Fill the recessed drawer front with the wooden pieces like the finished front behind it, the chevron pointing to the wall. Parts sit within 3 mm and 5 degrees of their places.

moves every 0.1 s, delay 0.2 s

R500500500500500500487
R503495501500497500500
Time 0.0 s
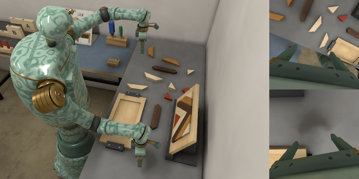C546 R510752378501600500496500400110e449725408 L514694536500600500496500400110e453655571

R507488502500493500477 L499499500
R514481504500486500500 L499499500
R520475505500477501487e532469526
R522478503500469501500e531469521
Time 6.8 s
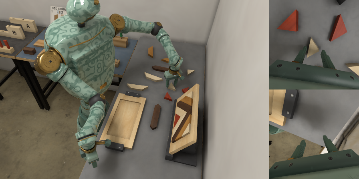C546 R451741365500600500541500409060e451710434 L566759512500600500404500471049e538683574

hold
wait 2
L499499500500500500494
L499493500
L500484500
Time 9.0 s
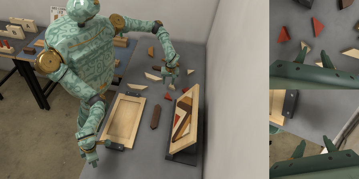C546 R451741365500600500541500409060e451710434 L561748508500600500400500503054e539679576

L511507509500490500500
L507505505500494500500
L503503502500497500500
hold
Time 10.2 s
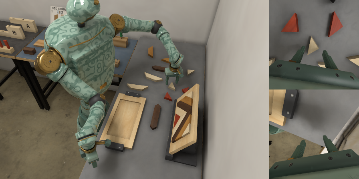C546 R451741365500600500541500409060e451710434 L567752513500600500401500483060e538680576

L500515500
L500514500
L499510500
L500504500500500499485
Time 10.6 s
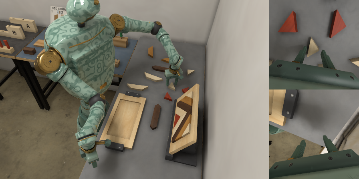C546 R451741365500600500541500409060e451710434 L567758513499600500401500483049e538683575

hold
hold
hold
L499499500499500500494
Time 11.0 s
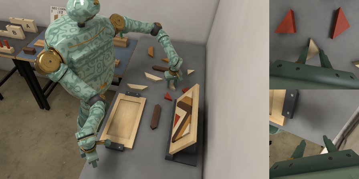C546 R451741365500600500541500409060e451710434 L567760513500600500401500483038e538683575

L499493501
L500484501500500500500
L499475499500501500500
L497471498500503500500
L492477495501510500500
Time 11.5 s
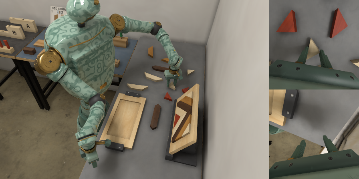C546 R451741365500600500541500409060e451710434 L567755513500600500401500483038e538680577

L487486491501517500500
L481494486500526500500
L475498482500534500500
L469500479500540500500
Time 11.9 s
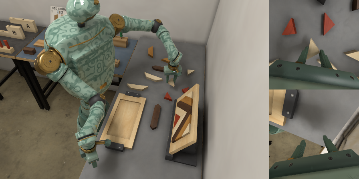C546 R451741365500600500541500409060e451710434 L562747509501600500400501509038e539679576

L467500477500543500500
L466500476500545500500
L466500476500545500500
L466499476500545500500
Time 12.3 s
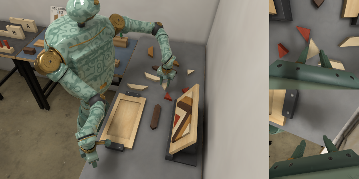C546 R451741365500600500541500409060e451710434 L550747500500600500420500560038e540683570

L466499475500546500500
L465500475499546500500
L465500476499546500500
L466500477500545500500
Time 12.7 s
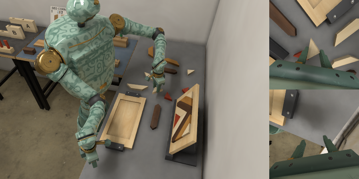C546 R451741365500600500541500409060e451710434 L535747489500600500478500598038e541689559

L466500476500545500500
L467502476499544500500
L469504478499541500500
L473506481500535500500
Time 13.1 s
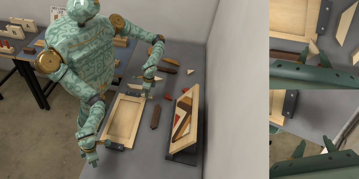C546 R451741365500600500541500409060e451710434 L518747477500600500552500585038e540694546

L479506485500527500500
L486504490499519500500
L492503495499511500500
L496502498500505500500
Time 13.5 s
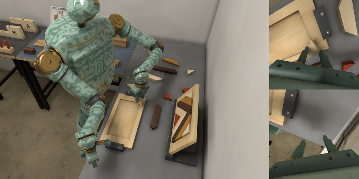C546 R451741365500600500541500409060e451710434 L509750471500600500582500557038e538698537

hold
L500500500
hold
hold
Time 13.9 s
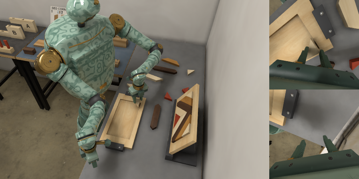C546 R451741365500600500541500409060e451710434 L508751470500600500586500551038e537699536

hold
L499500500
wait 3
L500504500501501500500
L500510499502501500500
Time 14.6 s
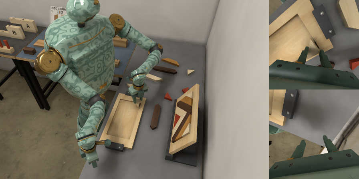C546 R451741365500600500541500409060e451710434 L508751470500600500586500551038e537699536

L500513499e493510499
L500514500
L500510500
L500505501
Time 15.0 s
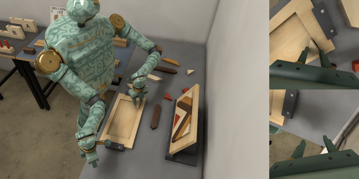C546 R451741365500600500541500409060e451710434 L508757470500600502586499551038e535702535

L501501501
L502500501
hold
L501500501500500500510
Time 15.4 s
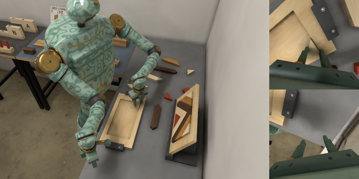C546 R451741365500600500541500409060e451710434 L509758470500600502586499551038e534703536

L500500501500500500508
hold
hold
hold
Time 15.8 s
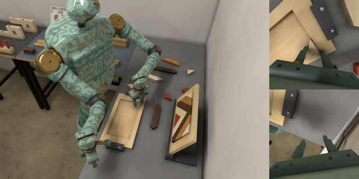C546 R451741365500600500541500409060e451710434 L509758470500600502586499551046e534703536

hold
L500494500
L500488501500500499503
L500483501
L501481501500498500500
L504485504500493501500
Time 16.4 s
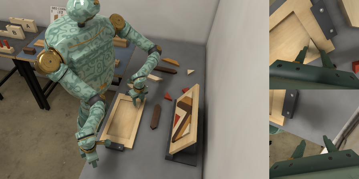C546 R451741365500600500541500409060e451710434 L509754470501600502586499551049e536700536

L508493507501489500506
L512497510500483500500
L516499514500477500503
L521500518500470500500
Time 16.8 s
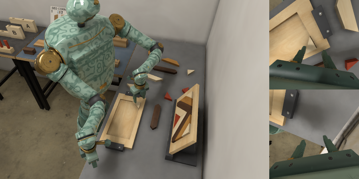C546 R451741365500600500541500409060e451710434 L511749472500600502579499561055e539696539

L525500522500464500500
L529500525500458501500
L533500528500453501500e500490536
L535499530500450500500
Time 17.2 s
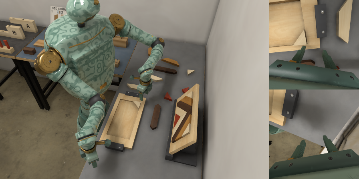C546 R451741365500600500541500409060e451710434 L521749481499600501541499591058e541692551

L535499530500449500503
L536500530501449500500
L536500530501449500500
L536500530500449500500
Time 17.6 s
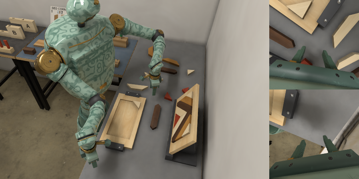C546 R451741365500600500541500409060e451710434 L536749494498600500467500594061e540686567

L536500531500449500500
L536499531501449500500
L536499531501449500500
L536499530500448500500
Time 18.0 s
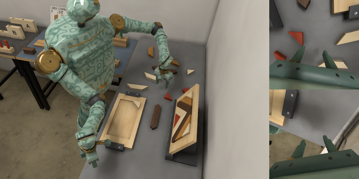C546 R451741365500600500541500409060e451710434 L552749507499600499410499544061e538680578

L536499530500449500500
L536500531501449500500
L536500531501449500500
L536499531500448500500
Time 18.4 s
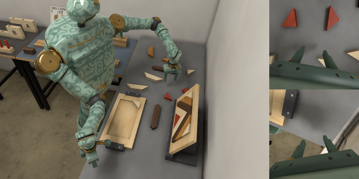C546 R451741365500600500541500409060e451710434 L570749522499600499409499458061e536675583

L536499530500448500500
L536499530501449500500
L536499530501450500500
L533500529500453500500
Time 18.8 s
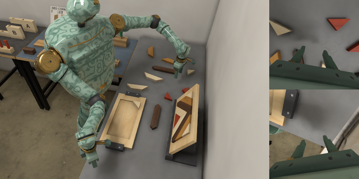C546 R451741365500600500541500409060e451710434 L584749534500600499457499410061e536674584

L530501527500456500500
L527502523501462500500
L523504519501468500500
L518505514501474499500
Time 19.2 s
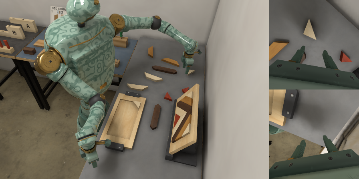C546 R451741365500600500541500409060e451710434 L598749546500600499525499403061e538675580

L514505511500480499500
L509505507500487499500
L505503505500493500500
L502502502501497500500
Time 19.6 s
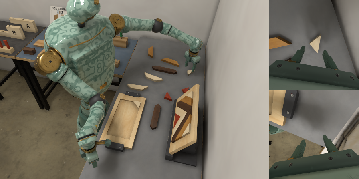C546 R451741365500600500541500409060e451710434 L606751553500600499560500420061e540677575

hold
L500500500
hold
hold
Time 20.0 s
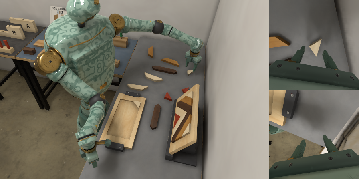C546 R451741365500600500541500409060e451710434 L607752553500600500562500422061e540678574

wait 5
L499499500
hold
hold
L499506501500500500495
L499513501500500500488
L499516500
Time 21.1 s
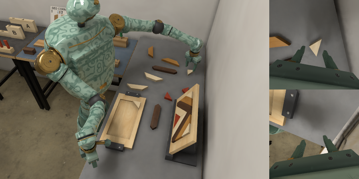C546 R451741365500600500541500409060e451710434 L607752553500600500562500421060e540678574

L499514499
L500508500
L500504500500500500485
hold
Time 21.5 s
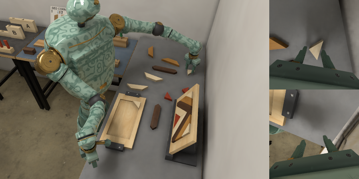C546 R451741365500600500541500409060e451710434 L606759553500600500562500421049e540681571

hold
hold
L499499500499500500494
L499493500
L500485500
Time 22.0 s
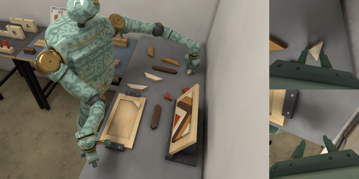C546 R451741365500600500541500409060e451710434 L606759553500600500562500421038e540681571

L499475499500501500500
L496470496500502500500
L491476489500507500500
L484487482500512500500
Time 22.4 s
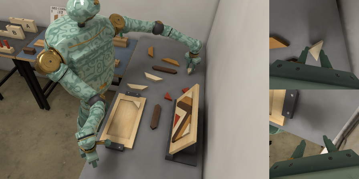C546 R451741365500600500541500409060e451710434 L606750553500600500561500420038e540677576

L476495472500519500500e497493510
L470498463500525500500
L462499453500531500500
L455500445500536501500
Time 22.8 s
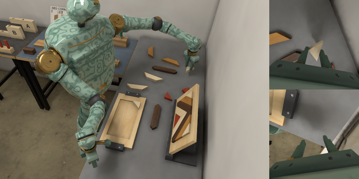C546 R451741365500600500541500409060e451710434 L598746543501600500542500409038e538674580

L451500439500539501500
L449500436500541501500
L448500435500543500500
L449500436499542500500
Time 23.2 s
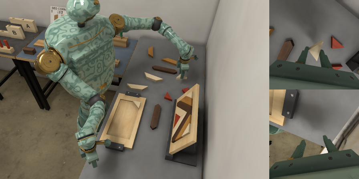C546 R451741365500600500541500409060e451710434 L579746519501600500488500401038e540677575

L448500436499542501500
L448499436500542500500
L449499436500542500500
L449499435500542500500
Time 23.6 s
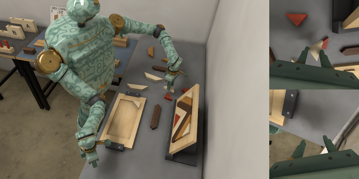C546 R451741365500600500541500409060e451710434 L557747491500600500431500428038e543685558

L449500436500541500500
L449500436499541500500
L449499437499541500500
L449499437499542500500
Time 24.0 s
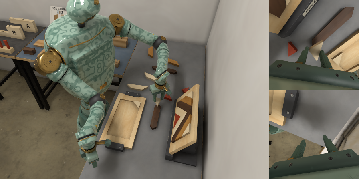C546 R451741365500600500541500409060e451710434 L532747458500600501400500492038e541690529

L450500437499541500500
L451501439499540500500
L455502444499537500500
L461504451498531500500
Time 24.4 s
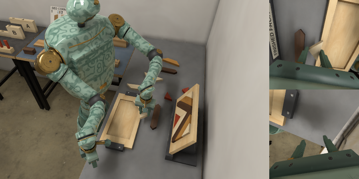C546 R451741365500600500541500409060e451710434 L512747434500600501411499546038e527692500

L469506460498525500500
L476506470499520500500
L485505480499513500500
L492504488499507500500
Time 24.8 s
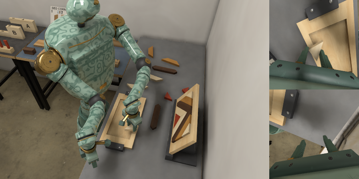C546 R451741365500600500541500409060e451710434 L496749414500600501440499580038e509690483

L497503495
L499502499499500500500
hold
hold
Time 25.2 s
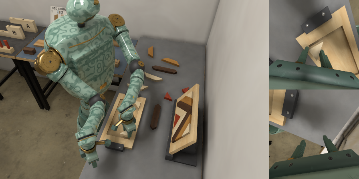C546 R451741365500600500541500409060e451710434 L493751409500600500449500586038e505690480

L501500501
hold
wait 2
L501504501501499500500
L501509501
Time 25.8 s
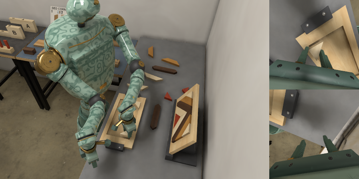C546 R451741365500600500541500409060e451710434 L493751410500600500449500586038e505690481

L500513500501499499500
L500513500
L500509500
L500505500
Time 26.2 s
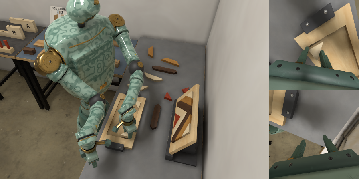C546 R451741365500600500541500409060e451710434 L493755410501600501447499585038e503691480

L500502499
L501501499
hold
L501501499500500500510
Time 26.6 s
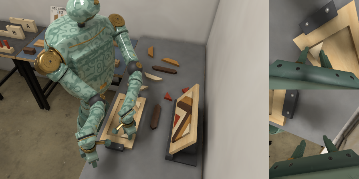C546 R451741365500600500541500409060e451710434 L494757410501600501447499585038e502691480

L501501499500500500508
hold
hold
hold
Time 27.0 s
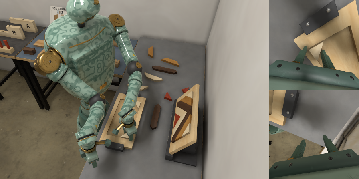C546 R451741365500600500541500409060e451710434 L494758409501600501447499585046e501691479

hold
L500494501
L500488501
L500482502500500500503
L501480504500499500505
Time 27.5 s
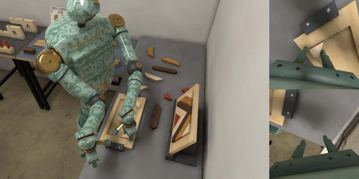C546 R451741365500600500541500409060e451710434 L494756409501600501447499585046e503691480

L505486510500497500500
L508493518500494501504
L513498529500490501500
L518499539500487500503
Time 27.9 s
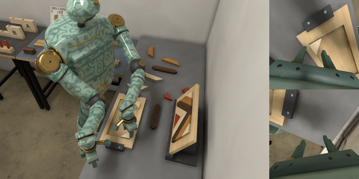C546 R451741365500600500541500409060e451710434 L495749412501600501445500583055e510691484

L523500550501484500500
L527501558501481501500
L531501567501478501500
L533501573501476501500
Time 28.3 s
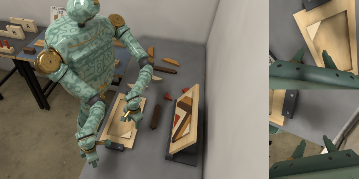C546 R451741365500600500541500409060e451710434 L504749430501600500428500570058e527695502

L534500575501475500500
L533500574501475501503e521494576
L534501575501475501500e512492580
L535501574501476500500
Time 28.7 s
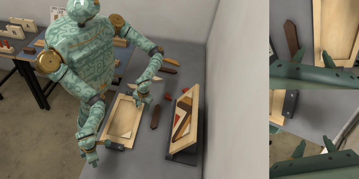C546 R451741365500600500541500409060e451710434 L520749465500600500406500535061e540693535

L535500574501475500500
L535500575501475501500
L535500574501475501500
L534500573500476500500
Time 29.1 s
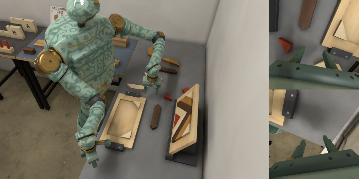C546 R451741365500600500541500409060e451710434 L535749498500600500400500499061e540685569

L534500572500476500500
L535500573501476500500
L535500573501476500500
L535500573500475500500
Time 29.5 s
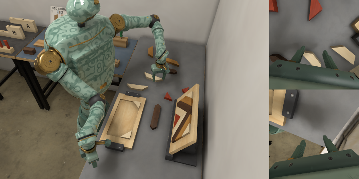C546 R451741365500600500541500409060e451710434 L548749526499600499406499467061e530668594

L534500572500476500500
L532501569501477500500
L529503561501480499500
L526504553501482499500
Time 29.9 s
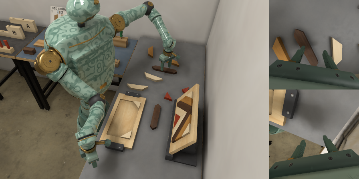C546 R451741365500600500541500409060e451710434 L565749561499600499426499432061e522655603

L520505542500486500500
L515506533500489500500
L510505522501493499500
L506503513501496499500
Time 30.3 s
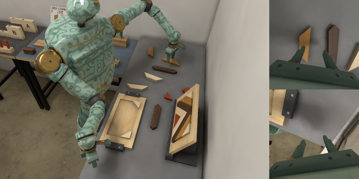C546 R451741365500600500541500409060e451710434 L573751579500600499442499419061e521654604

L502502505500498500500
hold
hold
hold
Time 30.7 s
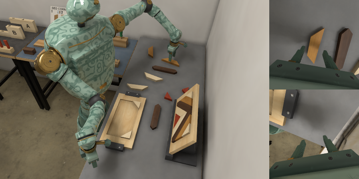C546 R451741365500600500541500409060e451710434 L576752584500600499447499415061e521654603

hold
L500500500
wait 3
L499506501500500500495
L499512502500500500488
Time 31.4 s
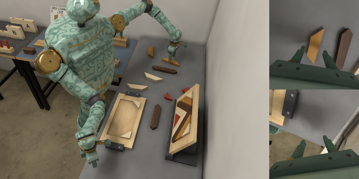C546 R451741365500600500541500409060e451710434 L576752583500600500447500415061e521654603

L500514502
L500512501
L500508500
L500503500500500500485
